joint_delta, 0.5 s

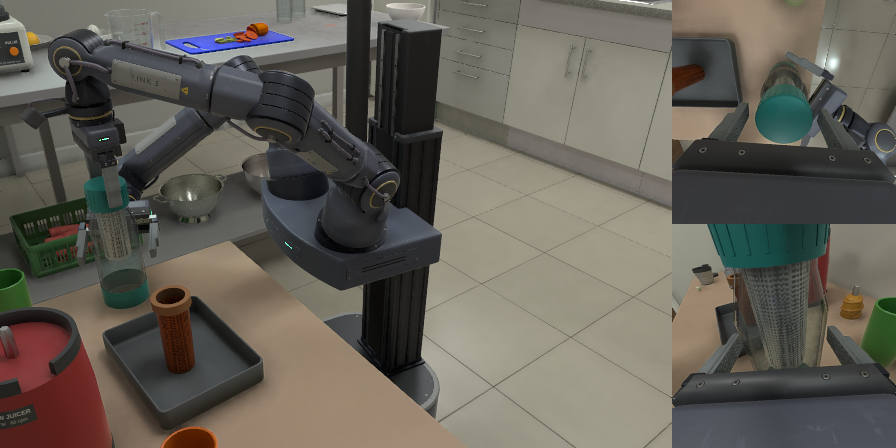R joints 125 -76 120 87 132 81 56, 555 182 106, 25 95 -20, 97 -25 0, 110. L joints 11 44 55 58 -52 103 -141, 553 169 225, 0 0 -100, 14 -99 0, 90. Torso joints 405. Base. Camera 629 1156 659, -41 -78 -48, -89 46 1

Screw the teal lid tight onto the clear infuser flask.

R509511492524485530486500 L480495497469498527486500 B500500500
